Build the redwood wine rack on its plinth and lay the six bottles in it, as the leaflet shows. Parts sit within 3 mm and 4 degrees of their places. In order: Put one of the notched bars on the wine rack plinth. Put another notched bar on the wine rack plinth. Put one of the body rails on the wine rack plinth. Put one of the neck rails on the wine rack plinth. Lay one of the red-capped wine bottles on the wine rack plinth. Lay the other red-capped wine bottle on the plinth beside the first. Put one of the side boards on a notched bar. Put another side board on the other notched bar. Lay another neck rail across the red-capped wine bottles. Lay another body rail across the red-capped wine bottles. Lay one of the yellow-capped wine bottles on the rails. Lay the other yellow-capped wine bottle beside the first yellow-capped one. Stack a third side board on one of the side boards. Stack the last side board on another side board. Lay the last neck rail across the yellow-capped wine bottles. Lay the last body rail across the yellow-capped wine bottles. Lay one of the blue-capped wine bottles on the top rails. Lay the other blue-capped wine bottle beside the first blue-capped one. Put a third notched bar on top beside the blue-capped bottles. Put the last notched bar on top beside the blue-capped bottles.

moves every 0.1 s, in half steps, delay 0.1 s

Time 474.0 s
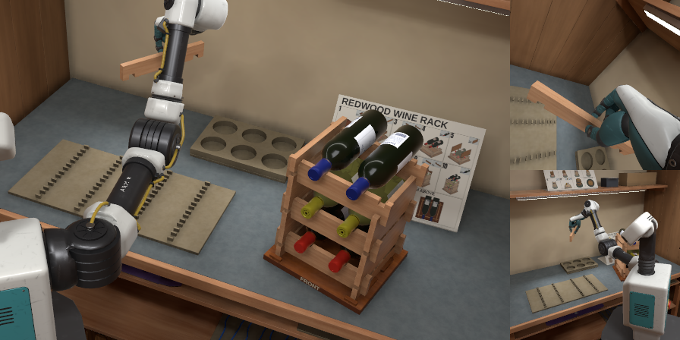C538 R469700621486598515436480574003t515533624i516558625m507544566r490541558l479539555e472711542

hold
R496496495
hold
hold
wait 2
B498498500
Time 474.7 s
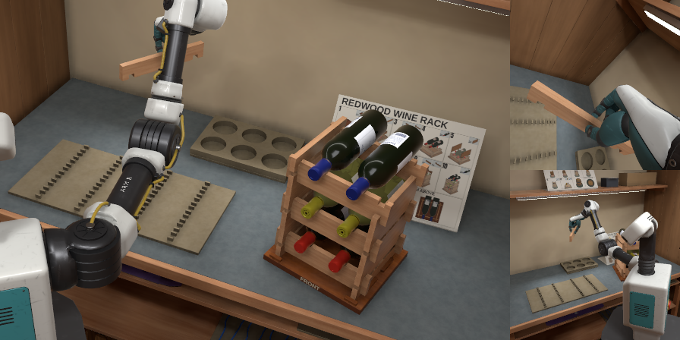C538 R469700620486598515436479574003t515533624i516558625m507544566r490541558l479539555e472711542

B495495500
B492492500
R504496493 B489490500
B486487500
B484485500
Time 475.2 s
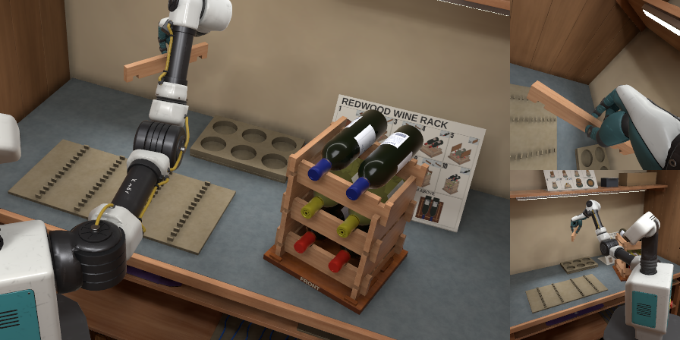C538 R472700619486598515436480574003t515533624i516558625m507544566r490541558l479539555e476711540

B482482500
B479480500
B477478500
B475476500
B473474501
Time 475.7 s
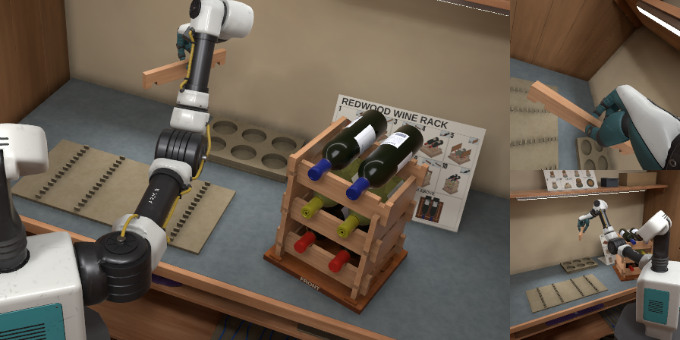C538 R485701613486598515436480574003t515533624i516558625m507544566r490541558l479539555e488711534

B471472501
B469470500
B468469500
B466468500
B465466500
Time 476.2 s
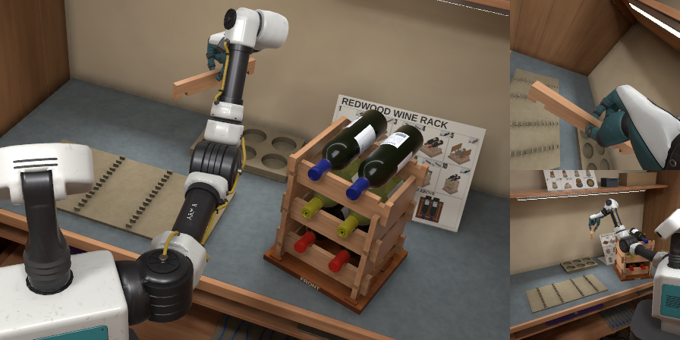C538 R504701603486598515436480574003t515533624i516558625m507544566r490541558l479539555e507711525

B464465500
B464465501
B463465501
B462464500
B462463500
